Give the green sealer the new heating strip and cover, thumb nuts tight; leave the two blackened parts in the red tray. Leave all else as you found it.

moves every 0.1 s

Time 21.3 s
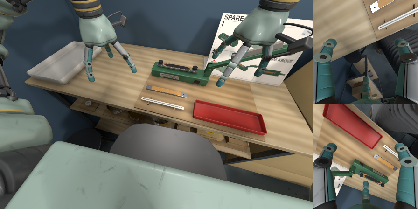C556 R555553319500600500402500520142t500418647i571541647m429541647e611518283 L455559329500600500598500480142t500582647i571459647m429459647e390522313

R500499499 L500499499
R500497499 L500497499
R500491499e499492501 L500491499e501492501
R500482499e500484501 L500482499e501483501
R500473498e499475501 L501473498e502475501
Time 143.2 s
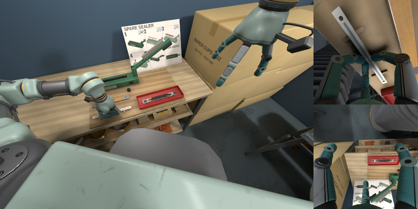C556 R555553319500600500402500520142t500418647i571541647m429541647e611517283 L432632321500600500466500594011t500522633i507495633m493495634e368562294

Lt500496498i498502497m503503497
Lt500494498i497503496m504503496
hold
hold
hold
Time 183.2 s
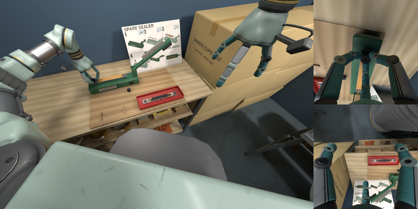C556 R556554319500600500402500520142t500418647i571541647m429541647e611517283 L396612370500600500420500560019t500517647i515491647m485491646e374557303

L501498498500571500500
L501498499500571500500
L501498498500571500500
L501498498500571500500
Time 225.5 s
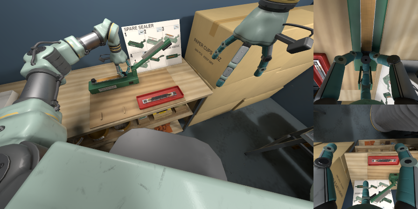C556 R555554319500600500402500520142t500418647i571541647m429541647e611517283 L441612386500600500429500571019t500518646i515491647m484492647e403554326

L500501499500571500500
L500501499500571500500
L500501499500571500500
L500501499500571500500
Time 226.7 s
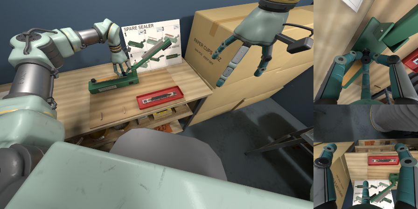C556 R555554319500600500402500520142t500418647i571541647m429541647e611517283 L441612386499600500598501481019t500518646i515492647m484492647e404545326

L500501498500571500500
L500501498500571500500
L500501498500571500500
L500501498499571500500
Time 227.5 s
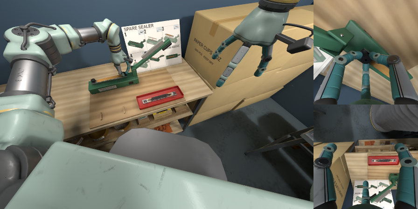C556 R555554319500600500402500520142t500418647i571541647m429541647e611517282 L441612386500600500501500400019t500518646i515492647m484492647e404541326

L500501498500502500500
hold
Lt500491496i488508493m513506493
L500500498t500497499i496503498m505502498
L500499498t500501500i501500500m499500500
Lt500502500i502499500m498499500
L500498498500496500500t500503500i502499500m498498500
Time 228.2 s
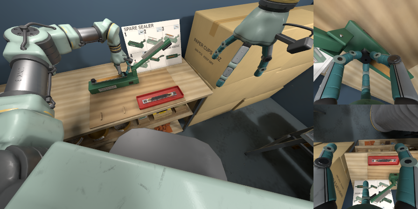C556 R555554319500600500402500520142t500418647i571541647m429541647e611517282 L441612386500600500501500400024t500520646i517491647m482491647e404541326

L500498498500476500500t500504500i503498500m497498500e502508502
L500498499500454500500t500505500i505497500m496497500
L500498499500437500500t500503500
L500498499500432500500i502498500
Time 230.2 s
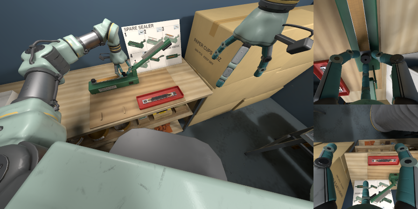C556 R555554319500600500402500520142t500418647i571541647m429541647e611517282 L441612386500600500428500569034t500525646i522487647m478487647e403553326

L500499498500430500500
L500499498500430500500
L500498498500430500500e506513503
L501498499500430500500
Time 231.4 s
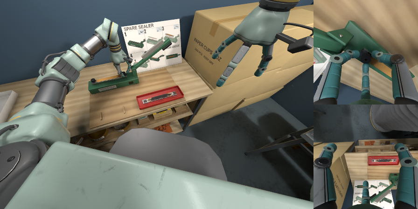C556 R555553319500600500402500520142t500418647i571541647m429541647e611517282 L441611386500600500503500400034t500525646i522487647m478487647e405564325

L500499498500489500500
L500498498500496500500
hold
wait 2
Lt500496500i495503500m504503500
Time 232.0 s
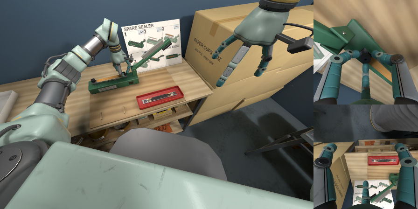C556 R555553319500600500402500520142t500418647i571541647m429541647e611517282 L441611386500600500509500400034t500525646i521487647m478487647e406566325

hold
Lt500496500i495503500m505503500
Lt500496501i495503500m505502500
Lt500496501i499501500m505502500
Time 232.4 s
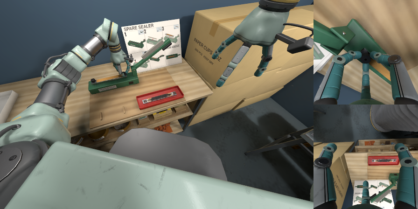C556 R555553319500600500402500520142t500418647i571541647m429541647e611517282 L441611386500600500509500400024t500520647i517490647m483490647e406566325

Lt500495500m501500500
Lt500497498i494504497m505503497
L500500499500504500500t500493496i487508494m511507494
L500500499500524500500t500491495i485509492m513508493e503500501
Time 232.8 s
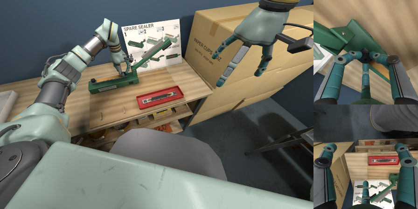C556 R555553319500600500402500520142t500418647i571541647m429541647e611517282 L441612386500600500506500400020t500518646i516491647m484491646e406566325

L500499499500547500500i486508493m512507494
L500498498500563500500m513506494e498486501
L500498498500568500500
L500498498500569500500t500491496m514506493
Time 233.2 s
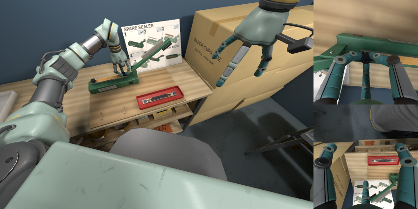C556 R555554319500600500402500520142t500418647i571541647m429541647e611517282 L441612386500600500438500422020t500518646i515490647m484492647e405563325

L500499499500570500500t500490495i487510492m515506492
L500498499500570500500t500489494i485511491m517507491
L500498499500570500500t500488494i484511491m518508491
L500498498500570499500
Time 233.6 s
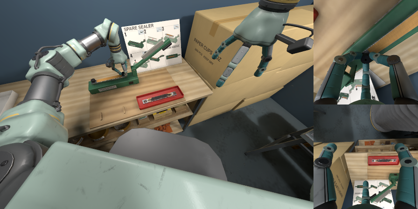C556 R555554319500600500402500520142t500418647i571541647m429541647e611517282 L441612386500600500400500495020t500518646i515491647m484492646e404558326

L500498498500570499500
L500498498500570500500
L500498499501570500500
L500498499501570500500
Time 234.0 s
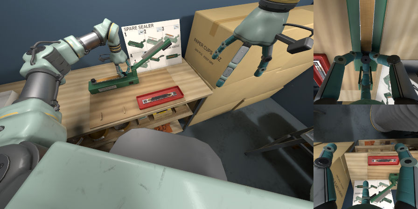C556 R555554319500600500402500520142t500418647i571541647m429541647e611517282 L441612386500600500430500571019t500518646i515491647m484492646e403554326

L500498499500570500500
L500498498500570500500
L500498498500570500500
L500499498500570500500
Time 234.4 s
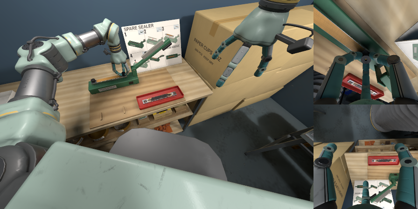C556 R555554319500600500402500520142t500418647i571541647m429541647e611517282 L441612386500600499507501600019t500518646i515491647m484492646e403550326

L500498498500570500500
L501498498501570500500
L500498498500570500500m518507491
L500498498500570500500
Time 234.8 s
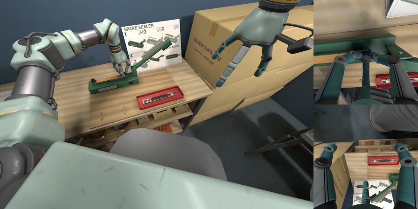C556 R555554319500600500402500520142t500418647i571541647m429541647e611517282 L441612385499600500579501561019t500518646i515491647m484492646e403547326

L500499499500571500500
L500498499500571499500
L500498498500570499500
L500498498500570500500
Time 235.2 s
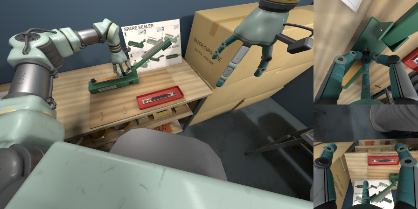C556 R555554319500600500402500520142t500418647i571541647m429541647e611517282 L441612386500600500598500480019t500518646i515491647m485492646e403544326

L501499498500570500500
L501499498500570500500
L500498498500570500500
L500498498500570500500
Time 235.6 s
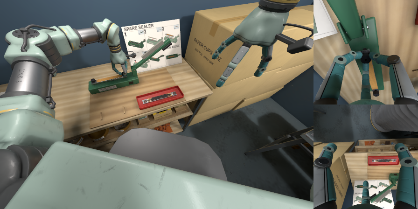C556 R555554319500600500402500520142t500418647i571541647m429541647e611517282 L441612386500600500550500414020t500518646i516491647m485491646e404542326

L500499498500567500500
L500499498500547500500
L500498498500524500500
hold
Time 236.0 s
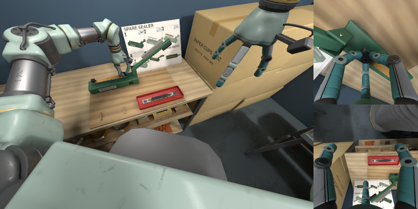C556 R555554319500600500402500520142t500418647i571541647m429541647e611517282 L441612386500600500501500400019t500518646i516491647m485491646e404541326

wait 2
Lt500491496i487508493m513506494
Lt500497499i495503498m504502498
Lt500501500i501500500m499500500
L500499498500496500500t500502500i502499500m498499500
L500499499500476500500t500503500i503499500m498499500e503508502
L501499499500454500500t500504500i503498500m497498500
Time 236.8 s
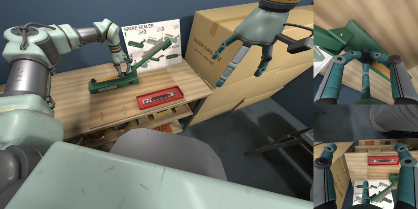C556 R555554319500600500402500520142t500418647i571541647m429541647e611517282 L441612386500600500509500400025t500520646i518490647m482490647e404541326

L501499499500438500500t500504500i505497500m496498500
L500498498500432500500i503498499
L500498498500430500500
L500498498500430500500
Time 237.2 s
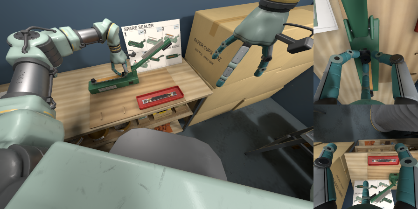C556 R555554319500600500402500520142t500418647i571541647m429541647e611517282 L441612386500600500576500435033t500524646i522488647m479488647e403544326

L500499499500430500500t500501500
L500499499500430500500
L500498499500430500500
L500498498500430500500
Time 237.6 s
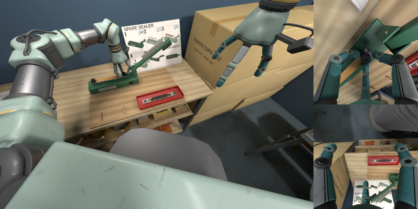C556 R555554319500600500402500520142t500418647i571541647m429541647e611517282 L441612386500600500599500514034t500525646i522487646m479488647e403546326

L500498498500430501500
L501499498500430501500
L501498499500430500500
L501499499500430500500
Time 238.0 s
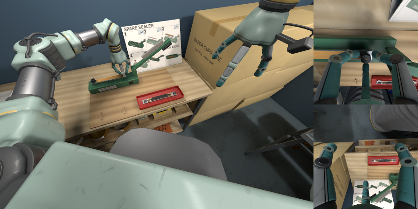C556 R555554319500600500402500520142t500418647i571541647m429541647e611517282 L441612386500600500555500584034t500525646i522487646m479488647e403548326

L500499499500429500500
L500498499500429500500
L500499498500430500500e504513502
L500498498500430500500
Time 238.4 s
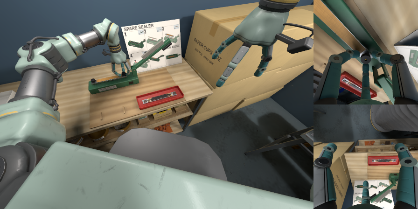C556 R555554319500600500402500520142t500418647i571541647m429541647e611517282 L441612386500600500473500596034t500525646i522487646m479488647e403551326

L500499498500430500500
L501498499500430500500
L501499499500430500500
L501498499500430500500
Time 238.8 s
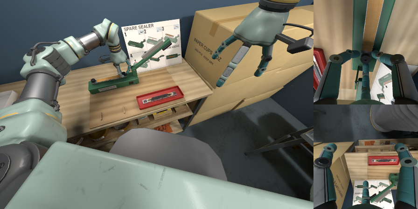C556 R555554319500600500402500520142t500418647i571541647m429541647e611517282 L441612386501600500410500543034t500525646i522487646m479488647e403555325

L500499498500430500500
L500498498500430500500
L500499498499430500500
L500498499500430500500
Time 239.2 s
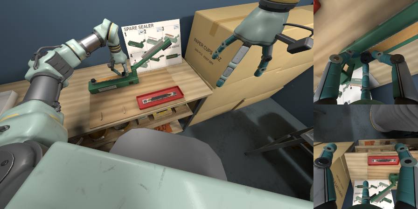C556 R555554319500600500402500520142t500418647i571541647m429541647e611517282 L441612386500600500408500461034t500525646i522487646m479488647e403558325

L500499499500430500500
L501498499500430500500e508516501
L501499498500433500500
L501499498500439500500
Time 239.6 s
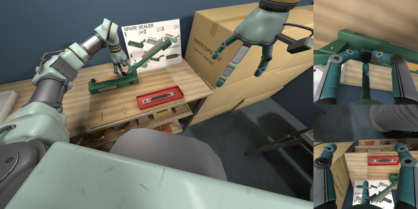C556 R555554319500600500402500520142t500418647i571541647m429541647e611517282 L441612386500600500468500405034t500525646i522487646m479488647e405563325

L500499498500456500500
L500498498500474500500
L500498499500489500500
L500498499500496500500
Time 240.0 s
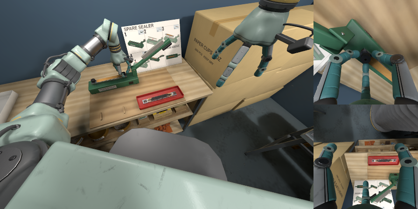C556 R555554319500600500402500520142t500418647i571541647m429541647e611517282 L441612386500600500508500400034t500525646i522487646m479488647e406566325

hold
hold
hold
Lt500496500i496502500m505503500
hold
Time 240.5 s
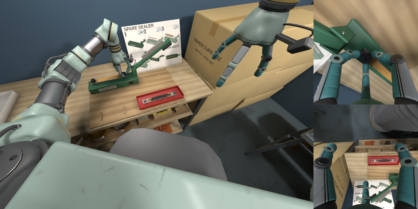C556 R555554319500600500402500520142t500418647i571541647m429541647e611517282 L441612386500600500509500400030t500523646i520488646m481489647e406566325

Lt500496500
Lt500496500i496502500m505503499
Lt500496500i496502500m505503499
Lt500496500i496502500m501500499
Lt500498499i497502498m504502498
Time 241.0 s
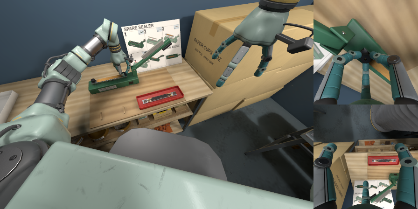C556 R555554319500600500402500520142t500418647i571541647m429541647e611517282 L441612386500600500509500400022t500519647i517490647m484491647e406566325

L500499499500505500500t500493497i490506495m511506495
L500499499500524500500t500492496i489507494m513508494
L500499499500546500500m512507494
L500498498501562500500
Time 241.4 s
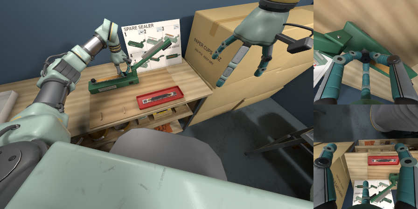C556 R555554319500600500402500520142t500418647i571541647m429541647e611517282 L441612386500600500485500401020t500518646i516490646m484492646e405565325

L500498498501568500500
L500498498500570500500m512505494
L500498498500570500500t500492496i489507494m513506493
L500499498500570500500t500491495i488508493m515507492
